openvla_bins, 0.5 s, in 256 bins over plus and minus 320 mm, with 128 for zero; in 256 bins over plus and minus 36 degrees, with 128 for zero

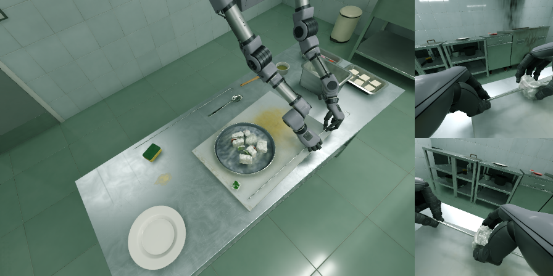R 553 19 1135, 41 28 87, 61 63 -49, 42, tips 15 18 124, 23 74 125, 5 75 125, -13 68 122, -33 69 109. L 650 -50 1168, -24 81 53, -59 -56 59, 0, tips 15 -39 124, 21 -51 126, 5 -49 123, -11 -40 64, -27 -38 58. Base. Camera 1061, -11 -54 -83

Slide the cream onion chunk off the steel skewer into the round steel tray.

124 123 116 128 128 128 71 128 128 128 128 128 128 128 128 128 128 128 128 128 128 128 124 123 116 116 120 138 0 128 127 128 128 128 128 128 129 128 128 128 126 128 128 127 128 128 128
